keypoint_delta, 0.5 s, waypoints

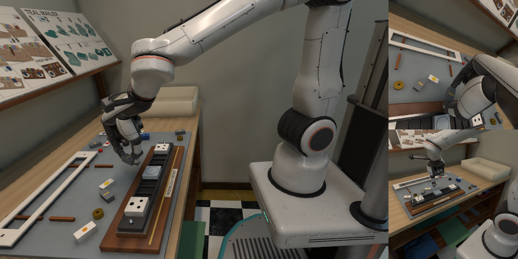R -209 318 494, 0 100 0, -82 0 57, 22, tips 21 36 176, 22 95 178, 9 64 89, -14 61 79, -31 59 72. Base. Camera 429, -3 45 89, 100 6 0

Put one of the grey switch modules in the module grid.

R543500442491499517508500482t501520495i503481495m500500500r500500500l501500501
